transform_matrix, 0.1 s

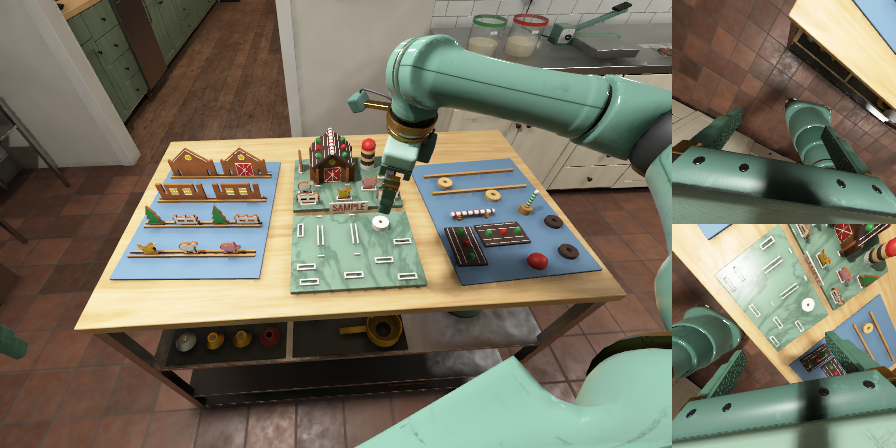R 451 -308 284, 18 -6 -98, 72 -68 17, 110. L 406 329 253, 0 0 -100, 0 -100 0, 110. Base. Head -25 48. Camera 105 -34 644, 61 -28 -74, -42 -91 0
right matrix: 0.673 0.716 0.185 0.451 0.735 -0.676 -0.056 -0.308 0.084 0.174 -0.981 0.284; gripper: 0.110
left matrix: 1.000 0.001 -0.001 0.406 0.001 -1.000 -0.001 0.329 -0.001 0.001 -1.000 0.253; gripper: 0.110
base: 0.000 0.000 0.000
head: -0.437 0.835

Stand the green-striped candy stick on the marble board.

right matrix: 0.829 0.544 0.128 0.446 0.553 -0.832 -0.044 -0.314 0.083 0.108 -0.991 0.275
left matrix: 1.000 0.001 0.000 0.406 0.001 -1.000 0.000 0.329 0.000 0.000 -1.000 0.253
